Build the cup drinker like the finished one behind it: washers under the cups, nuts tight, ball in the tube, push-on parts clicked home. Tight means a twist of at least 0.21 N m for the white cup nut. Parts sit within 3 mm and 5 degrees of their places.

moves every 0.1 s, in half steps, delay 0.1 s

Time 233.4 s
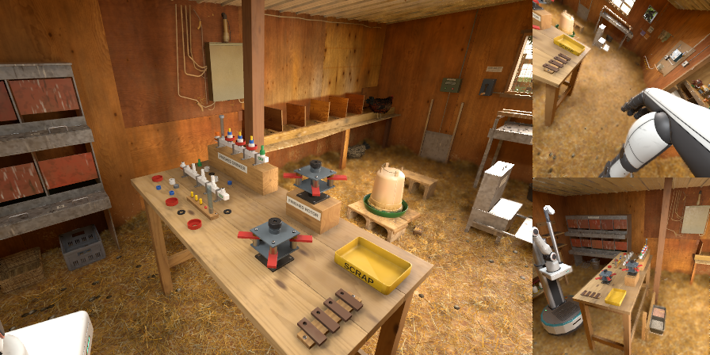C524 R512591244500600500592500540136t521484675i530649677m506649678r482650673l460647646e407515299

B509571514
B509573514
B509574514
B509575514
B509574514
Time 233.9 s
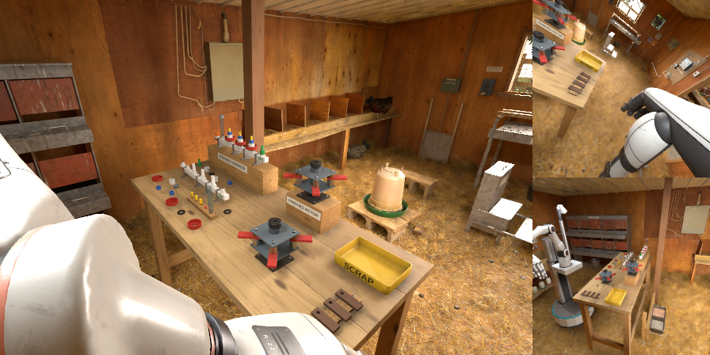C524 R504591290500600500589500545136t521484675i530649677m506649678r482650673l460647646e395515339

B509572514
B509572514
B509573515
B509571514
B509570513
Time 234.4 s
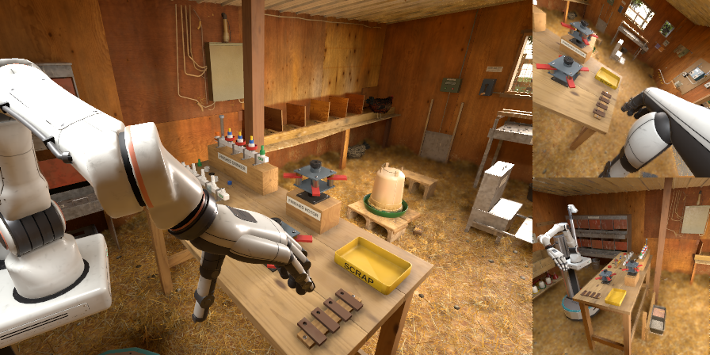C524 R491591341500600500586500550136t521484675i530649677m506649678r482650673l460647646e381515379

B509568513
B508565513
B508565513
B508563512
B508559511
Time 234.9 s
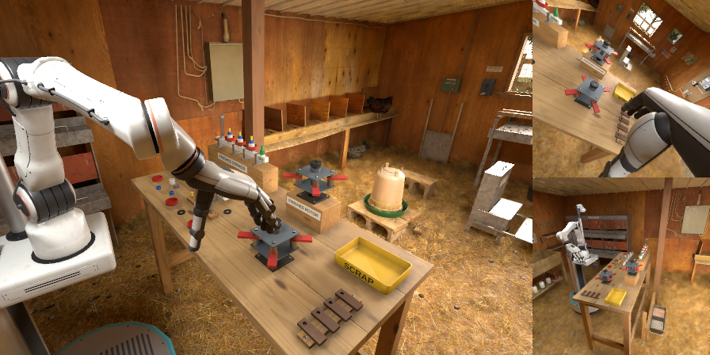C524 R480591379500600500584500554136t521484675i530649677m506649678r482650673l460647646e367515416

B507556511
B506553511
B506550510
B506546509
B506543508
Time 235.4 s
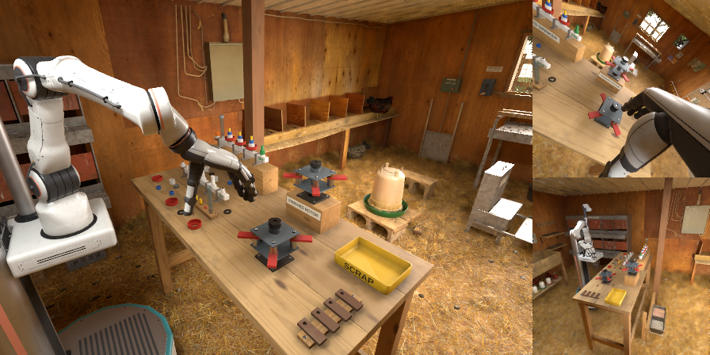C524 R466591418500600500581500558136t521484675i530649677m506649678r482650673l460647646e353515445

B505539507
B505536507
B504532507
B504527505
B503524504
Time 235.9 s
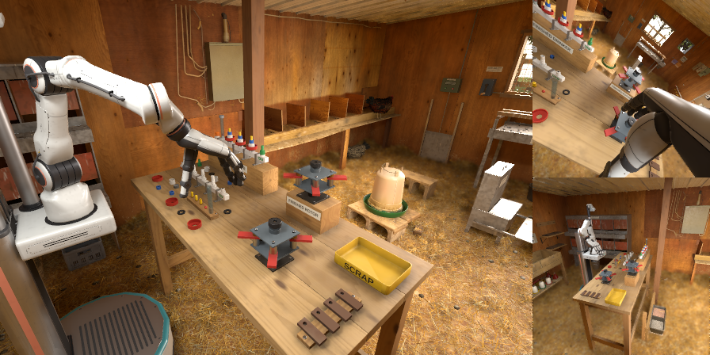C524 R457591441500600500580500560136t521484675i530649677m506649678r482650673l460647646e344515465

B503520504
B502515503
B501510502
B501506501
hold
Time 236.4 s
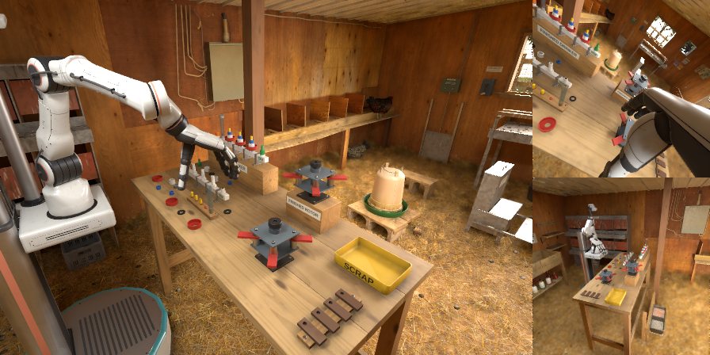C524 R453591452500600500579500561136t521484675i530649677m506649678r482650673l460647646e339515475

hold
hold
hold
hold
E497500
E481499
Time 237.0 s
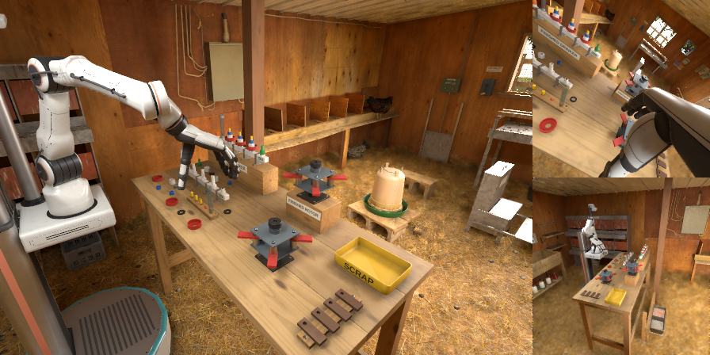C524 R453591452500600500579500561136t521484675i530649677m506649678r482650673l460647646e339515475

E455499
E422498
E392498
E367497
E351497
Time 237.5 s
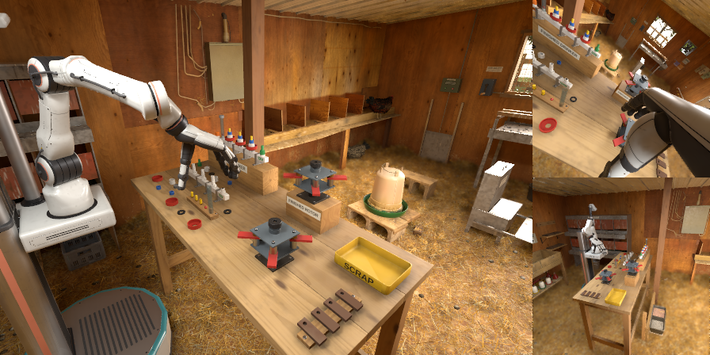C524 R453591452500600500579500561136t521484675i530649677m506649678r482650673l460647646e339515475

E347497
E353497
E368497
E393497
E424498
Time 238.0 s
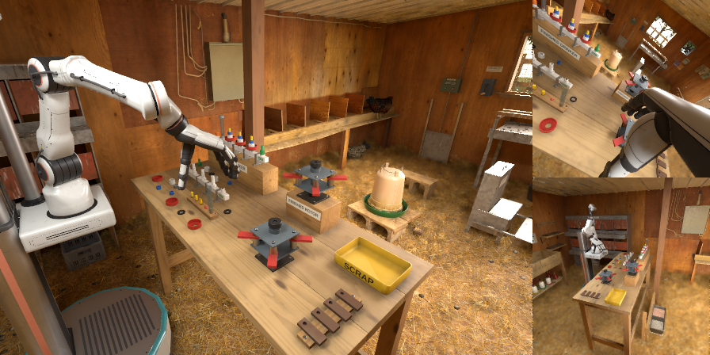C524 R453591452500600500579500561136t521484675i530649677m506649678r482650673l460647646e339515475

E457499
hold
hold
hold
hold
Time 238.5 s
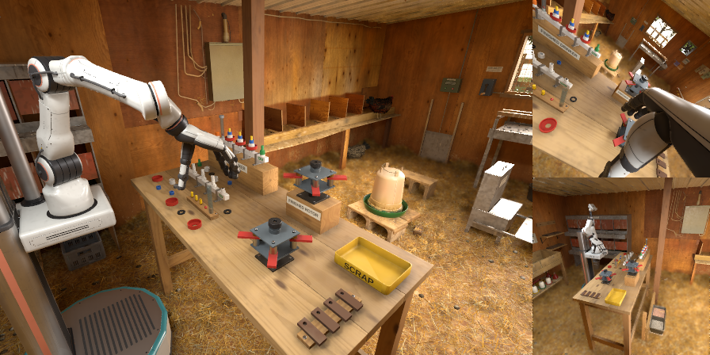C524 R453591452500600500579500561136t521484675i530649677m506649678r482650673l460647646e339515475

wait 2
R499500502
R499508502e500508500
R497520500e500522500
R497532500e500536500
R497542500e500542500
R499552502e500542500
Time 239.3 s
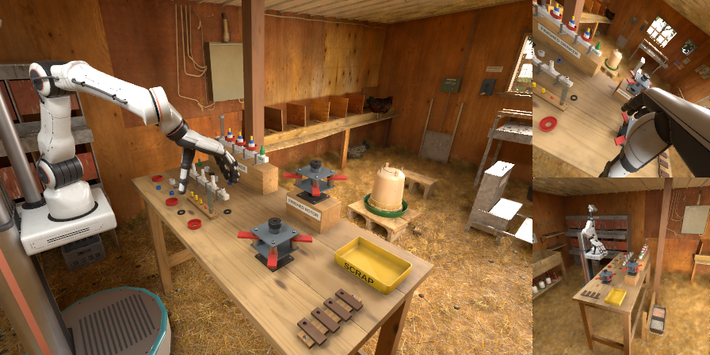C524 R453595452500600500579500561136t521484675i530649677m506649678r482650673l460647646e339519475

R499546502e500540500
R499538502e500540500
R497536500e499540502
R497538500e500540500
R497538500e500540500
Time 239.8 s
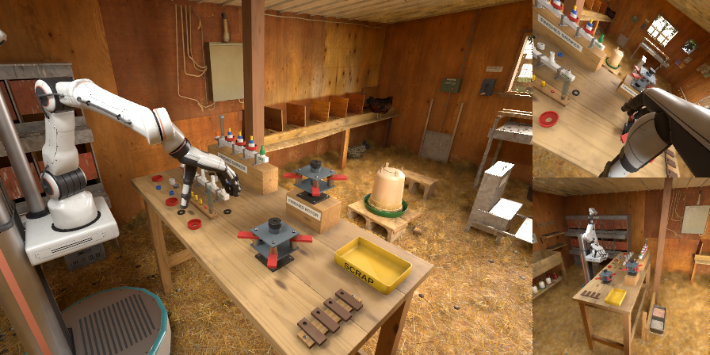C524 R453608452500600500579500561136t521484675i530649677m506649678r482650673l460647646e339530475

R499536502e500540500
R499540502e500542500
R499540502e500542500
R497538500e500540500
R497536500e500538500
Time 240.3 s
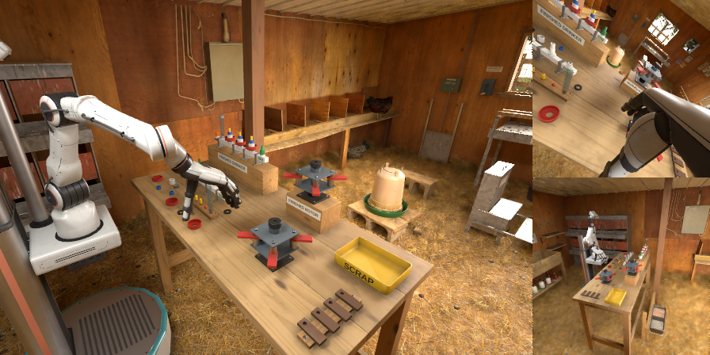C524 R453619452500600500579500561136t521484675i530649677m506649678r482650673l460647646e339542475

R499534502e499538502
R499526502e499538502
Re499524502
hold
hold
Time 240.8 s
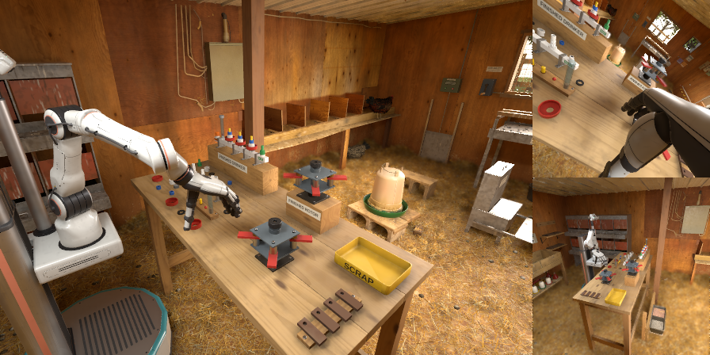C524 R453628452500600500579500561136t521484675i530649677m506649678r482650673l460647646e339551475

hold
hold
hold
Ri499500500m500496500
Ri497500500m500472496r500482502l500495503
Ri494500500m501434475r500445491l503462510
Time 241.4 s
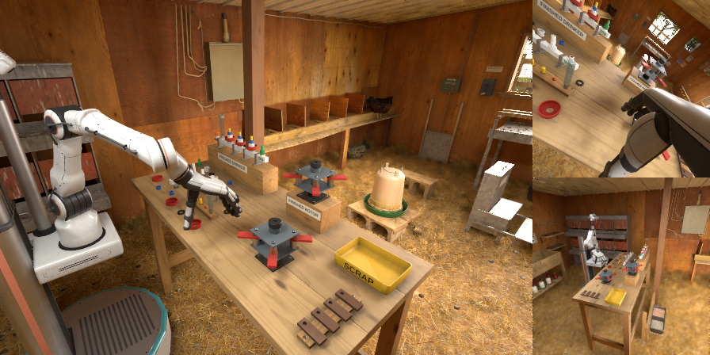C524 R453627452500600500579500561136t521484675i530649677m506648678r482650673l460647646e339551475

Ri493500499m502424442r502415454l509421491
Rm503450438r504432429l510418449
Rm502483459r502472440l505454435
Rr501496473l500492457
R499500502m500499495r501500494l500504485
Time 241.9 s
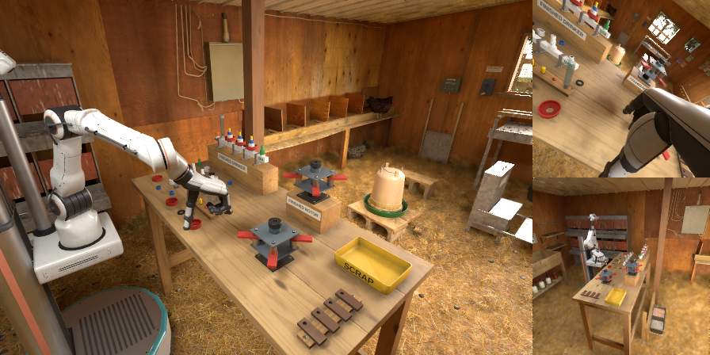C524 R453627452500600500579500561098t521484675i522644678m508563615r485557613l470555616e339551475

Rt500501500i500501500r501500494l501502493
R493492507500498500500t500506501i500495500m500500499
R487480515500494500500t500511501i500490500
R478474531502490501500t500515501i500488500
R468476546503486502500t500513501i500489500
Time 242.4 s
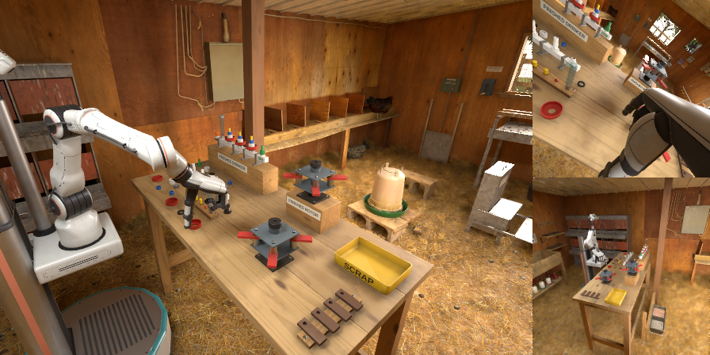C524 R452626453500600500578500563087t522491676i522637678m509562606r486557594l470556585e338551476

R459482555503482502500t500512500i500488500
R456486559504480505500t500511500i500489500
R455492564504478505500t500510500i500489500
R454496565504478505500t500510500i500488494
R454498563504478505500t500509499i500488488
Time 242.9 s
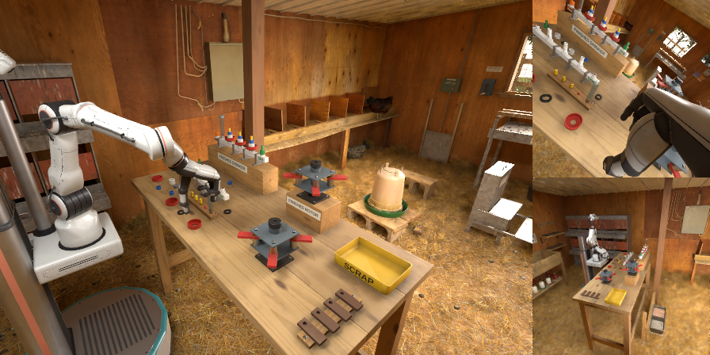C524 R441622468498600502566500575058t522511677i522618678m509562606r486557594l470556585e331548481

R454500563504478505500t500509495i501489482
R456504562505480506500t500509489i500497491
R456508562504478508500t501509483i501498493
R456512562503478507500t500505489
R455514564504480505500t500503493i500500499
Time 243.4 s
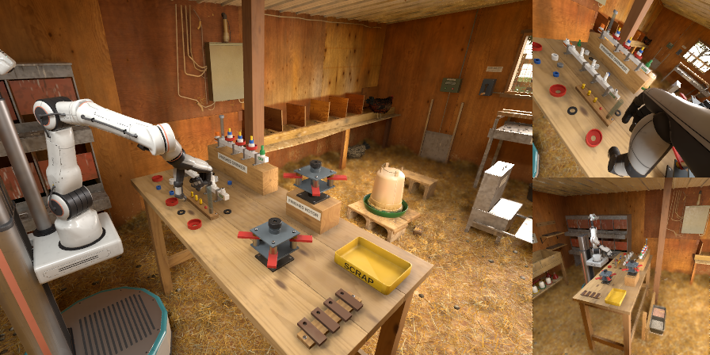C524 R429622486493600504549500587034t523527665i523603661m509562606r486557594l470556585e325546485

R455520561504480505500t499502501i500497499m500500498r499500499l500500498
R456524559503478507500t501501497i500500499m500500499r499500500l500499500
R459528559503480507500t500501501i500498499l500500499
R460532557504482505500t501500497i500502500m500500501r500500501l501500501
R461538556504482505500t500500498
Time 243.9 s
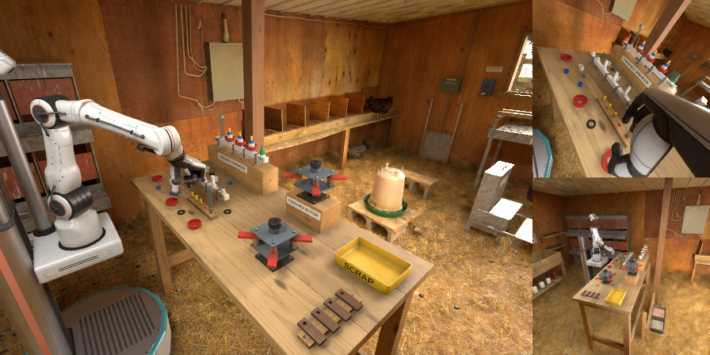C524 R417628502488599503531501595029t523531659i523601658m509562605r486557593l469555584e320545488

R464542551502482504500
R468552546502484504500
R472556539502488504500
R477562533502490504500
R480564525502492501500
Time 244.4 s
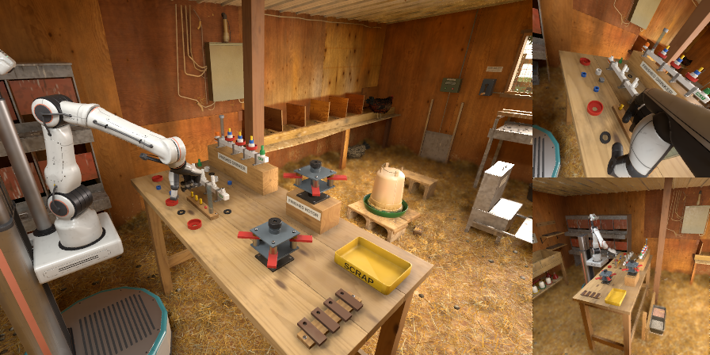C524 R408640515484599502517500599030t523531657i523602658m509562605r486557594l470556585e321545490

R486560517502494501500
R493546510
R498532503
R498520499501500498500
R498514499
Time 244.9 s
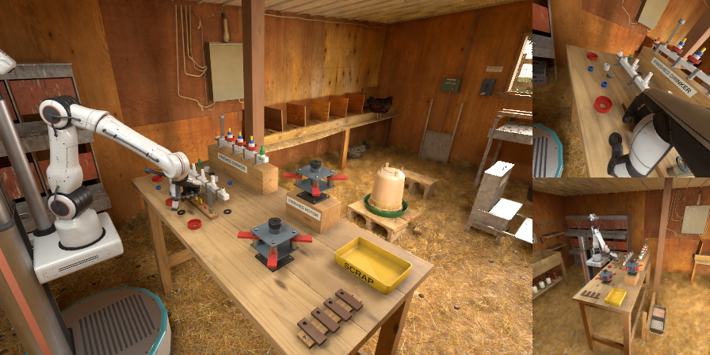C524 R405655520482598502511500599030t523531657i523603658m509562605r486557594l470556585e326546490

R498510499
R498506499
hold
hold
hold
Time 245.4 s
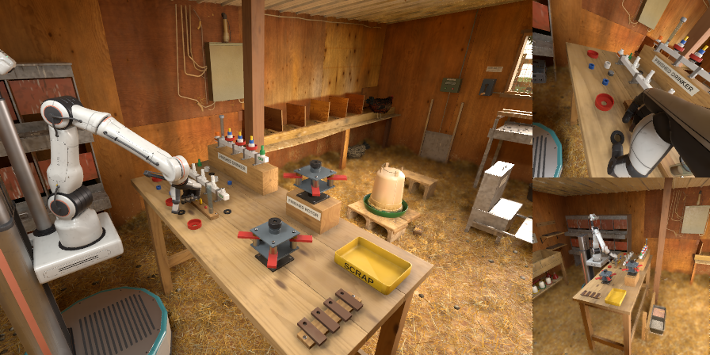C524 R404658520483598502511500599030t523531657i523603658m509562605r486557594l470556585e327546490

hold
R503514500
R504530498
R501532498
R500524500
R498516499
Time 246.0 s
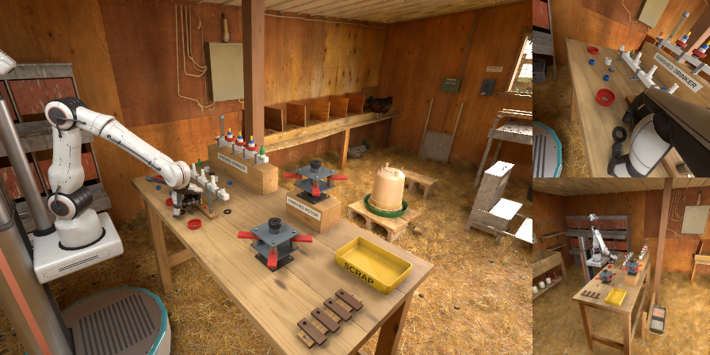C524 R405664520482598502511500599030t523531657i523603658m509562605r486557594l470556585e330547490

R498512499
hold
R497510500
Ri499499501
Rt499500502
Rt500503499i500496499
R498504499t500502500i500498499m500500499r500500499l500500499
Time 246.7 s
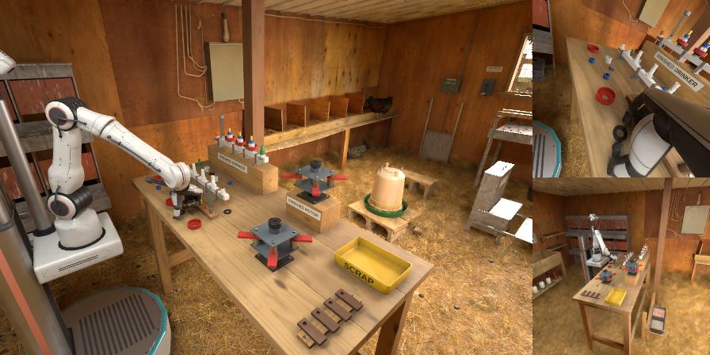C524 R405665520483599502511500599030t523531656i523602658m509562605r486557594l470556585e331547490

R497498498t500505500i501496499m500500496r500501496l500500497
Rt500505499i500496499m500499495r500500496l501500496
Rm500500495r500500496l501501496
R499498502t501505499i501496499m500500495r500500496l501501496
Rt501501501i500499501m500500505r500500504l500499504
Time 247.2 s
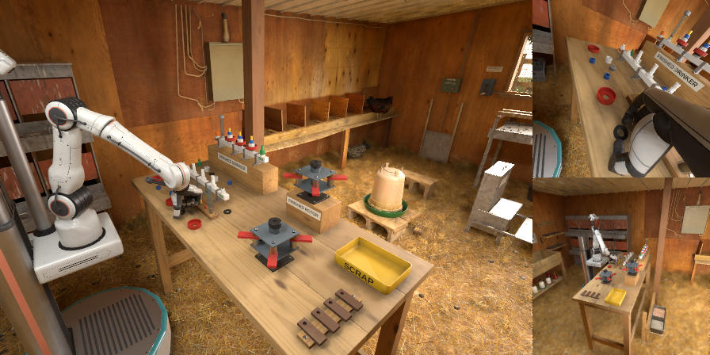C524 R405665520483598502511500599021t523536654i524596656m509561600r486557590l470556581e331547490

Rt501503501i501496501m500500507l500499505
Ri500496501
Rt500503500i500495500
Rt500503500i500495500
R498498499t500503500i501495500
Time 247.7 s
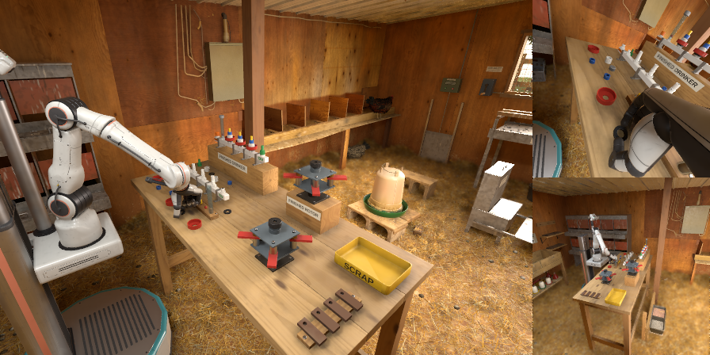C524 R405665520483598502511500599014t524541655i524591657m509562605r486557594l470555584e331547490

Rt500500499i500498499
Rt500502498i500497498m500500497r500501497l500500498
R500498500t500503498i500497498m500499495r500500496l501501496
R500490500t501505498i501495498r500500496
R500482500m500500495r500500496l501501496
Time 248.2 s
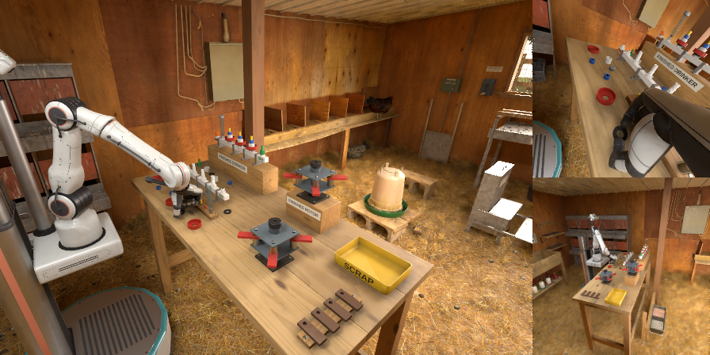C524 R405665520483598502511500599013t524541655i525589656m509561602r486557591l470556582e331547490

R499474502m500500495r500500496l501501497
R502470504500504500500m500500496r500501496l501501497
R511464515500510500500m500500496r500501496l500501497
R523456526500516500500m500500496r500501496l500501497
R534448539500524500500m500500496r499501496l500501497
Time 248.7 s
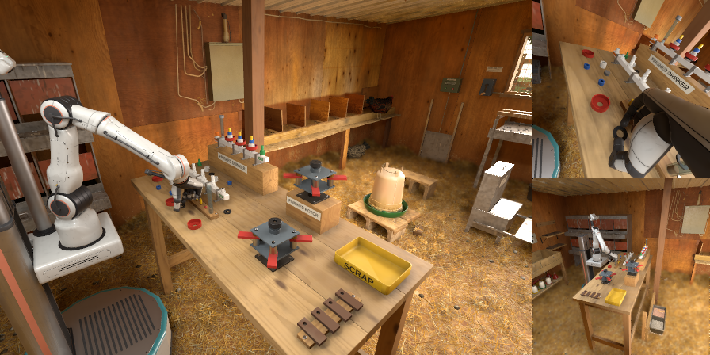C524 R407656522483598503516500599013t525541655i525589656m509561594r486558584l470558576e327546490

R540444548500528500500m500501497r499501497l500501497
R544438555500532500500
R547440558501536498500m500502498r500502498
R547442558501536498500
R546442557501534498500
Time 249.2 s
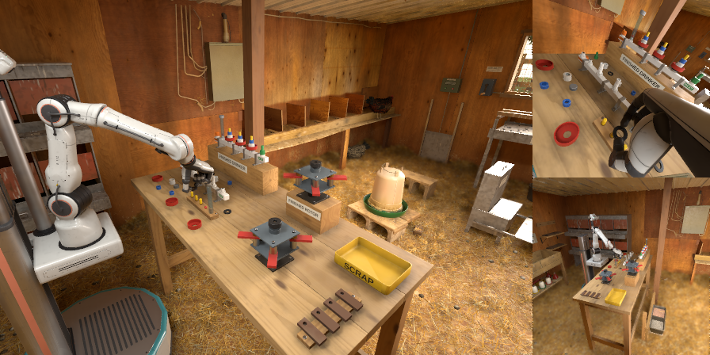C524 R419641537483598507544501590014t525541655i525589656m509563590r486560580l469559573e323545492

R547446555501534496500
R549446556501536496500
R544452553502534497500
R542458549502530497500
R531470536502522497500
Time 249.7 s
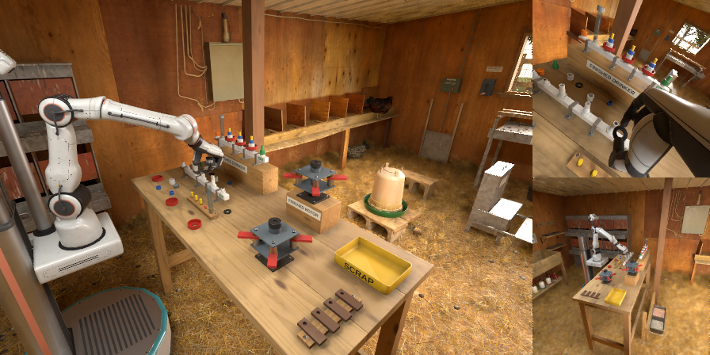C524 R432627552486598512570501571014t525541655i525589656m509563589r486560580l469559573e322545494

R519482525501516498500
R511492512500510497500
R507496507
R502500501501502498500
R500500500
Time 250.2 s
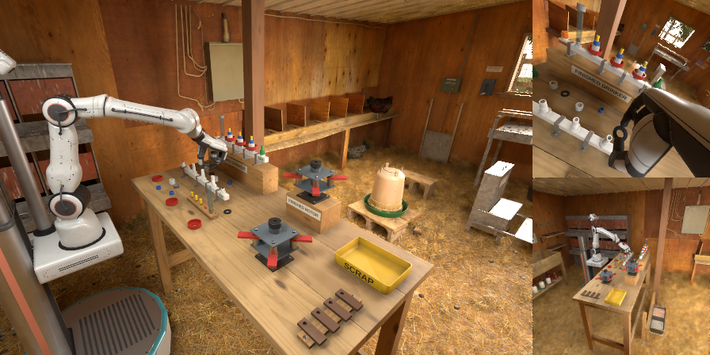C524 R437623557489598513577500564014t525541655i525589656m509563589r486560580l469559573e323545496

hold
R498498499
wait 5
R497498498
hold
hold
hold
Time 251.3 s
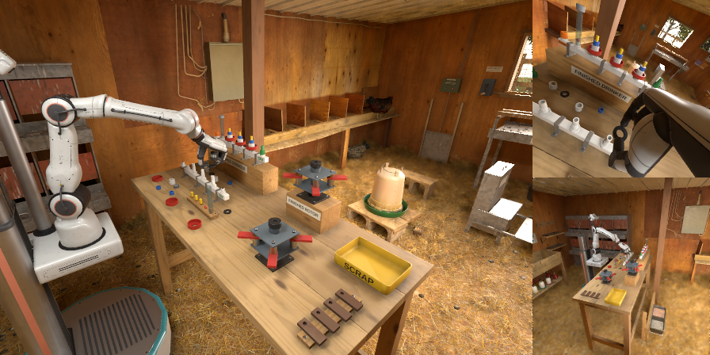C524 R436624557489598514578500563014t525541655i525589656m509563589r486560580l469559573e323545495

R497502500509500501500
R495506504519498501500
R492512504528498502500
R492518504529500503500
R496534502522500503500
